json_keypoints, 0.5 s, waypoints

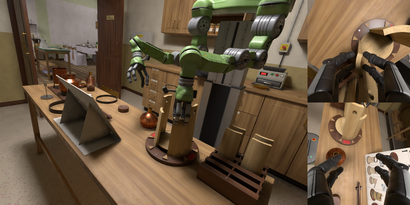R 542 -250 273, 32 53 -78, 93 -1 38, 83, tips 18 -50 147, 18 50 147, -18 50 147, -18 -50 147. L 606 87 195, 6 5 -100, -74 -67 -7, 19, tips 18 17 146, 18 -17 146, -18 -18 147, -18 17 146. Base. Camera 1134 391 484, -71 -61 -35, -68 72 11
{"right": {"points": [503.3, -313.8, 366.8, 494.0, -249.9, 253.3, 589.7, -250.5, 292.1], "thumb": [18.5, -49.6, 146.6], "index": [18.4, 49.7, 147.0], "middle": [-18.4, 49.7, 146.9], "ring": [-18.4, -49.6, 146.9]}, "left": {"points": [598.5, 81.9, 315.0, 591.2, 74.5, 193.9, 620.0, 100.3, 196.8], "thumb": [18.3, 17.4, 146.3], "index": [18.4, -17.4, 146.5], "middle": [-18.4, -17.7, 146.8], "ring": [-18.4, 17.2, 146.4]}, "base": [0.0, 0.0, 0.000]}

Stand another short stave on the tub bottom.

{"right": {"points": [503.3, -313.9, 366.8, 494.0, -250.0, 253.2, 589.7, -250.4, 292.1], "thumb": [18.5, -50.2, 147.1], "index": [18.4, 50.0, 147.0], "middle": [-18.4, 49.4, 146.8], "ring": [-18.4, -50.0, 146.9]}, "left": {"points": [610.2, 84.9, 342.5, 602.9, 76.3, 221.4, 630.4, 105.8, 224.4], "index": [18.4, -18.1, 146.4], "middle": [-18.4, -18.3, 146.6], "ring": [-18.4, 17.7, 146.5]}, "base": [0.1, 0.2, 0.000]}
